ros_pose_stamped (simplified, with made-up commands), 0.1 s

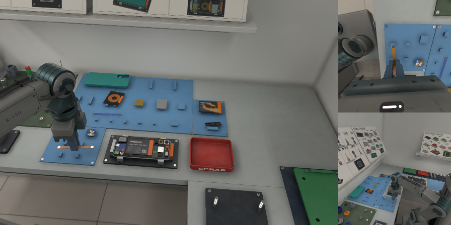R 301 -27 47, 0 0 -100, 100 -7 0, 7. Base. Camera -253 -221 666, 73 -9 -67, -10 -99 3
pose: {position: {x: 0.3015, y: -0.0266, z: 0.0474}, orientation: {x: 0.731, y: 0.682, z: 0.000, w: 0.002}}
gripper: {position: 0.0072}
base: {forward: 0.0000, left: 0.0000, turn_left: 0.000}

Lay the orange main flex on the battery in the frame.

pose: {position: {x: 0.2991, y: -0.0688, z: 0.0564}, orientation: {x: 0.740, y: 0.673, z: 0.000, w: 0.002}}
gripper: {position: 0.0067}
base: {forward: 0.0001, left: 0.0000, turn_left: 0.000}
